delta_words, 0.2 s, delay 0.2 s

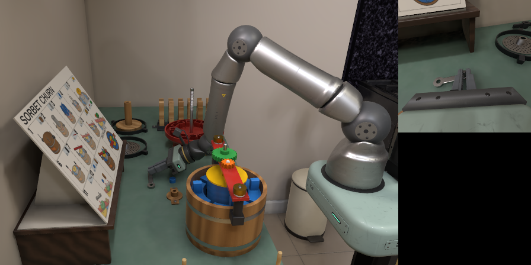R -145 607 1007, -88 47 -2, -2 0 100, 7. Base. Camera 632, 1 41 91, 100 -3 0

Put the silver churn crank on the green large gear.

R down 1 tipaway 0 open 29 B500500500
